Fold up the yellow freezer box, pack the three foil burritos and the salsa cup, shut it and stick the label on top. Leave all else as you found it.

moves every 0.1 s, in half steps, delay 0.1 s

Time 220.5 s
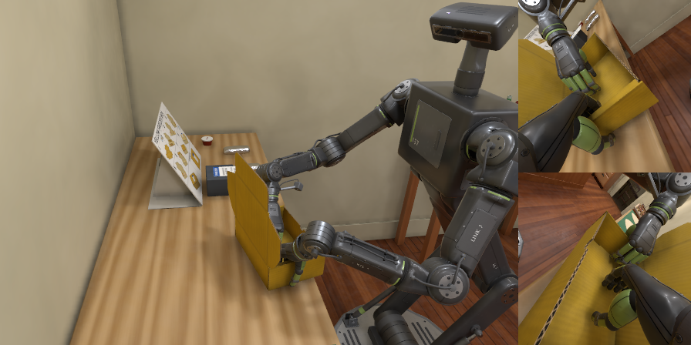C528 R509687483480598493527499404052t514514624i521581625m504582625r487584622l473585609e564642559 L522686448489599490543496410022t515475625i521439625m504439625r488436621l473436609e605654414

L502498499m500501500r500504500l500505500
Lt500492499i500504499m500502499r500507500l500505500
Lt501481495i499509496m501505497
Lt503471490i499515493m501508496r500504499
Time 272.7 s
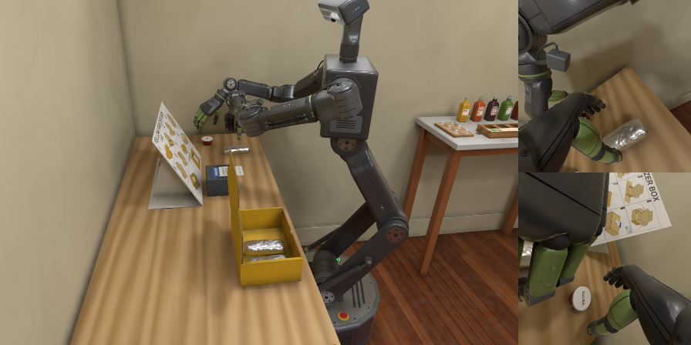C528 R439667684474594522435500424085t515497624i521597625m504596625r487597621l473595607e539634699 L475668662500600500523500403085t515503624i521403625m504403625r488403622l473406607e496617564

hold
R500526494t500505500i500494500m500495500r500495500l500494502 L502536493t500494500i500506500m500505500r500505500l500505502e502502499
R501556492 L504572486i500510500e506518498
R501564492t500505500i500494500m500495500r500495500l499494501 L501580486t500494500i500504500m500505500r500505500e514532501
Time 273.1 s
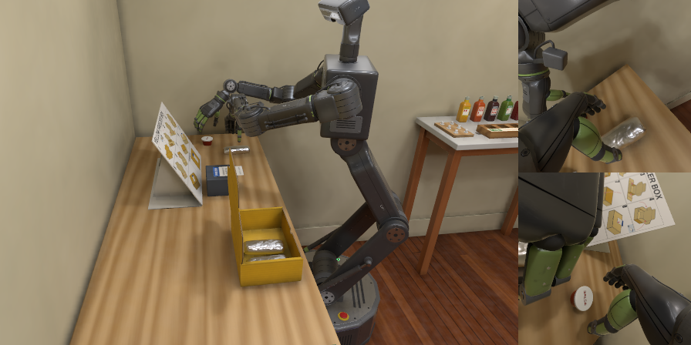C528 R439671683474594522435500424080t515499624i521593625m504594625r487594621l473590609e539634698 L475673661500600500523500403079t516500624i521407626m504406625r488405621l473409608e496617564

R502554496t500505500i500494500m500495500r500495500l499498500 L502566490t499495500i500504500m500505500r500505500
R503548497t500505500i500494500m500495500r500495500l499501499 L503554495t499495500i500503500m500505500r500505500
R503538497t500505500i500494500m500495500r500495500 L503542497t500496500i500502500m500501500
R503520497t500505500i500495500m500495500r500495500l499503498 L503522497t500499500i500499500m500500501
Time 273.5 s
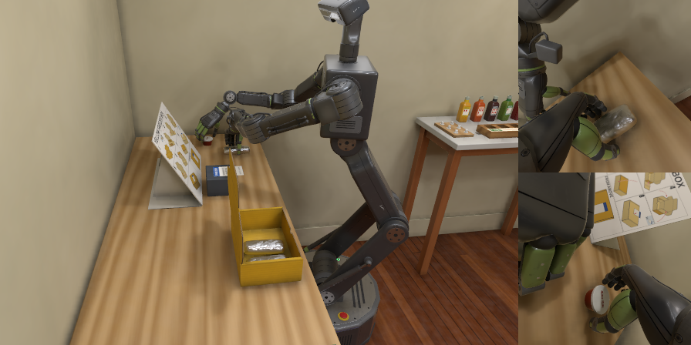C528 R439685683474594522435500424065t515506624i521585625m504587625r487587621l474583611e540639695 L475689660500600500523500403067t515494624i521413626m504412625r488412621l473411609e500625565

Rt500505500i500494500m500495500r500495500l499503498 Lt501494500i500502500m500502500
Rt500505500i500495500m500495500r500495500l499507498 Lt501493500i500503500
Rt500505500i500495500m500495500r500495500l499508498 L502508496
Rt500505500i500495500m500495500r500495500 Li500502500m500503500
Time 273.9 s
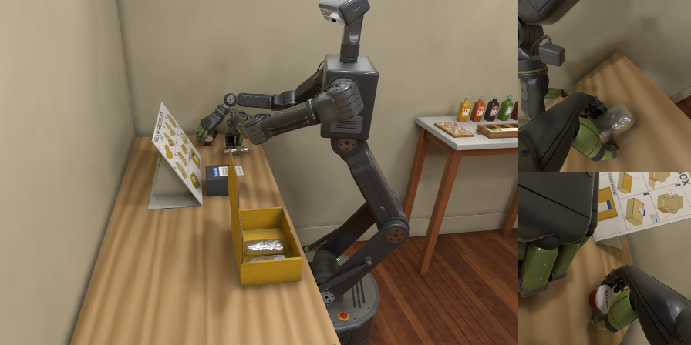C528 R439686682474594522435500424053t515512624i521578625m504581625r487581621l473586610e540639694 L475689660500600500523500403065t514494624i521415626m504412625r488412621l473411609e500625565

Rt500504500i500495500m500495500r500495500 Lt501495500
Rt500504500i500495500m500498500r500495500 L502506496t501494500r500507500l500507500
Rt500501500i499500500r500494500 L500500494t501493500i500502500m500503500
Rt500505500i500499500 L500496494t501493500i500503500r500506500
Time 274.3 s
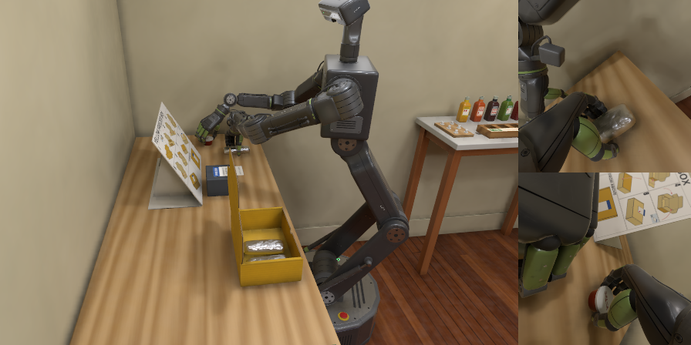C528 R439686683474594522435500424048t515513625i521575625m504578626r487575622l473590609e540639694 L475689660500600500523500403061t515491624i521415625m504414625r488418622l473417610e500625565

Rt500506499m500498499 L502494496t500494500m500503500r500503500l499502500
Rt500507499i500497499r500498500 Lt500495500i500503500m500503500r500503500l500502500
Rm500497499 Lt500496500i500503500m500503500r500503500l500503500
Rt500505500i500496500 Lt500496500i500503500m500503500r500503500l500503500
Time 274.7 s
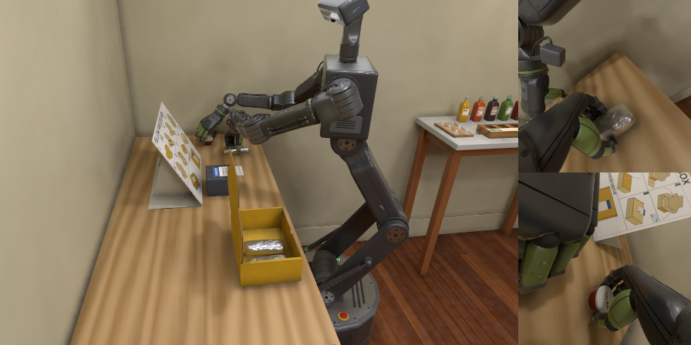C528 R439686683474594522435500424047t515515624i521575625m504578625r487572622l473590609e540640695 L475688660500600500523500403051t515484624i521419625m504418625r488422622l473420609e500625565

Lt500496500i500503500m500503500r500503500l500503500
Lt500496500i500503500m500503500r500501500l500503500
Lt500496500i500503500m500503500
Lt500495500i500503500m500503500l500502500
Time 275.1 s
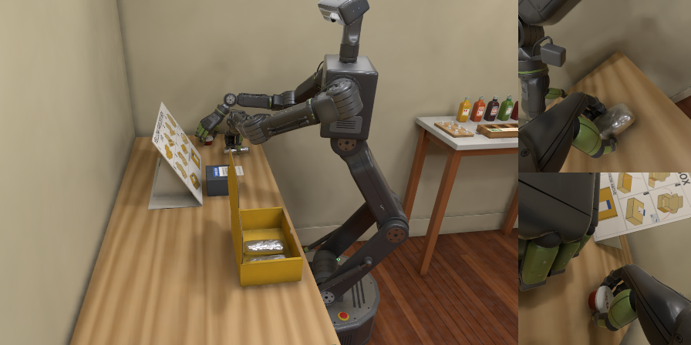C528 R439686683474594522435500424047t515514624i521574626m504578625r487571622l473590609e540639695 L475688660500600500523500403045t516482624i521423626m504422625r488422622l473424609e500625565

Ll500502500
Lt500495500i500504500m500502500l500502500
Lt500495499l500502500
Lt500494499i500504499m500503500
Ll500502500
Lr500501500
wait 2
R500480497 L503482497
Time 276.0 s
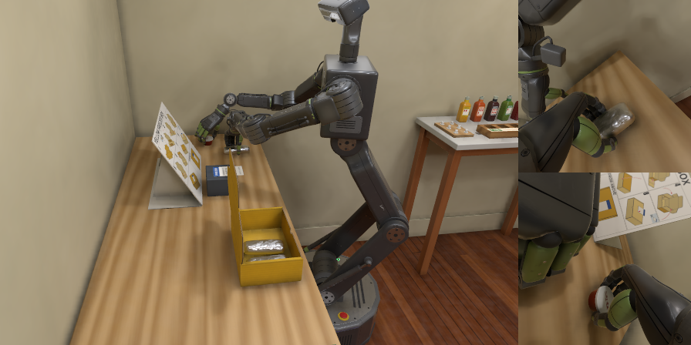C528 R439686683474594522435500424047t515514624i521574626m504578625r487571622l473590609e540639695 L475688660500600500523500403043t516482624i521423625m504423625r488423622l473427609e500625565

R503462497 L502464496
R509446495 L504448492
R518434487 L511436485
R533422480 L518424474e473464465
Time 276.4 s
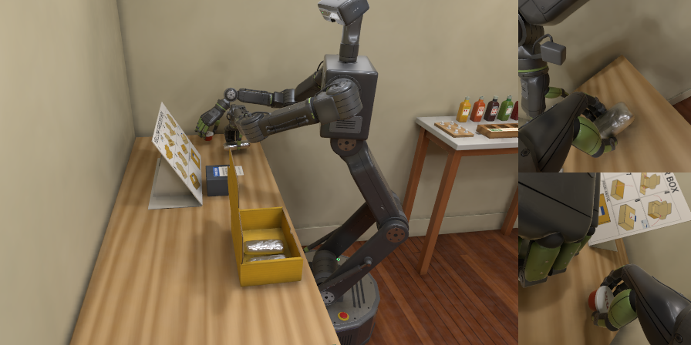C528 R440677682474594522435500424047t515514624i521574626m504578625r487571622l473590609e540638696 L476680659500600500523500403043t516482624i521423625m504423626r488423622l473427609e498622563

R546418474 L523420462e472462455
R555414466 L528414453e474462448
R555420466 L530418451e478464453
R536452477 L520448468
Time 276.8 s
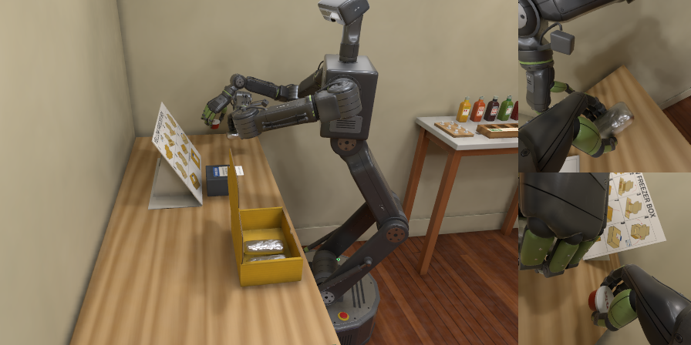C528 R452657675473594522435500424047t515514624i521574626m504578625r487571622l473590609e546634704 L482661650499600500523500403043t516482624i521423625m504423626r488423622l473427609e491612550

R512484492
hold
hold
hold
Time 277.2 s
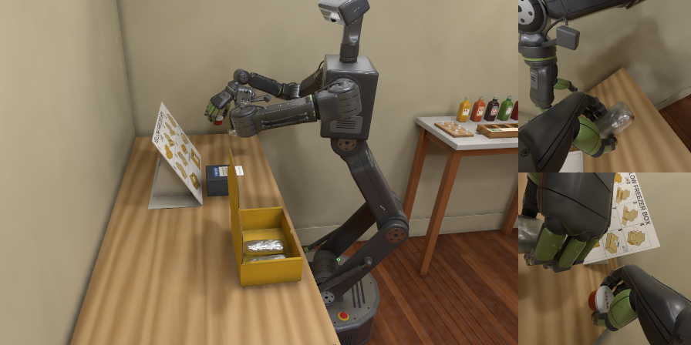C528 R453656675474594522435500424047t515514624i521574626m504578625r487571622l473590609e547633705 L482659649500600500523500403043t516482624i521423625m504423626r488423622l473427609e491612549

hold
L505496496
R503496495
hold
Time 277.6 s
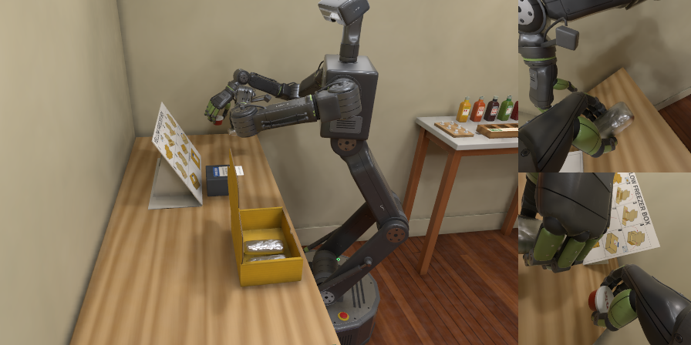C528 R453656675474594522435500424047t515514624i521574626m504578625r487571622l473590609e547633705 L483659648500600500523500403043t516482624i521423625m504423626r488423622l473427609e491612549

hold
L503496497
R502496499
Lt499494499 B499501501
B496507503
B492516507
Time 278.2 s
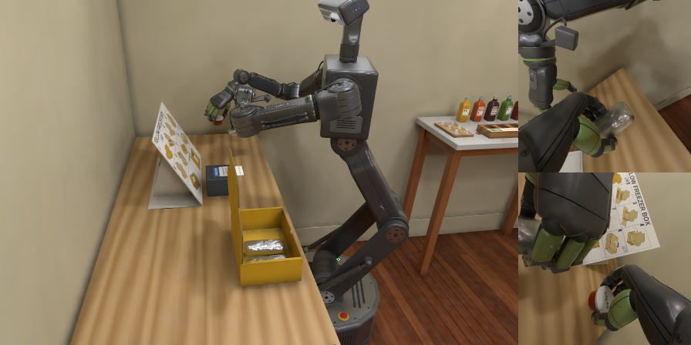C528 R453656674474594522435500424047t515514624i521574626m504578625r487571622l473590609e547633703 L483659648500600500523500403043t516482624i521423625m504423626r488423622l473427609e491612547

B487525511
B482534515
B478540518
B475546521
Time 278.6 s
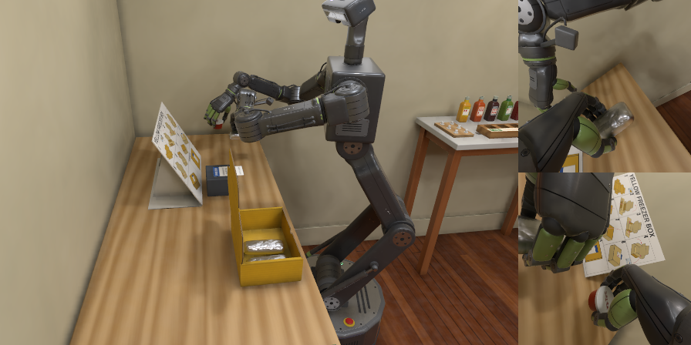C528 R455656656473594521438500421047t515514624i521574626m504578625r487571622l473590609e548633687 L486659631500600500527500404043t515482624i521424625m504423626r488423622l473427609e499612527

B473550523
B470555525
B469557526
B468558527
